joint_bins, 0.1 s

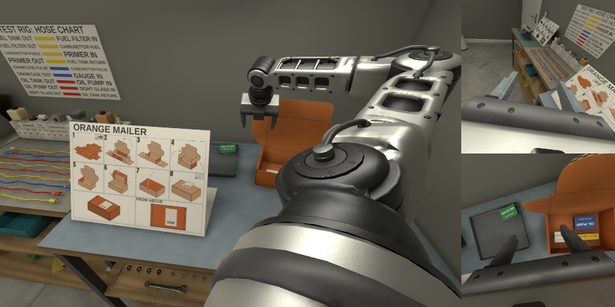R joints 64 113 -69 106 74 -75 70, 275 -639 1072, 14 -42 -90, -95 -32 0, 86. L joints 56 12 -45 125 4 -100 45, 502 33 1211, 93 -16 -34, -17 -99 1, 80. Torso joints 479. Base. Head -62 36. Camera 81 -77 1368, 38 -72 -58, -88 -47 0

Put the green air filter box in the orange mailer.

127 113 139 121 124 116 127 199 128 128 128 128 128 128 128 185 128 128 128 128 128 128
